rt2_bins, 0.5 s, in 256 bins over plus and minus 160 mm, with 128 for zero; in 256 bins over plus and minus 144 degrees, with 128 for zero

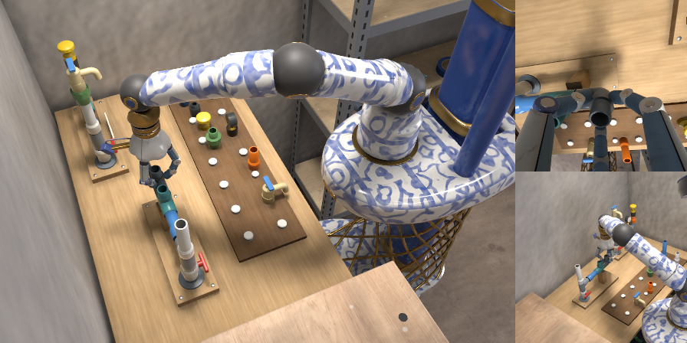R 602 -130 156, 3 3 -100, -62 -78 -4, 27, tips 0 -22 146, 17 10 146, -20 11 146. Base. Camera 681 648 1091, -25 -58 -78, -91 40 0

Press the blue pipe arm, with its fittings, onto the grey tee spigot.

0 128 140 128 128 128 128 233 128 128 128 128 128 128 128 128 128 128 128 128
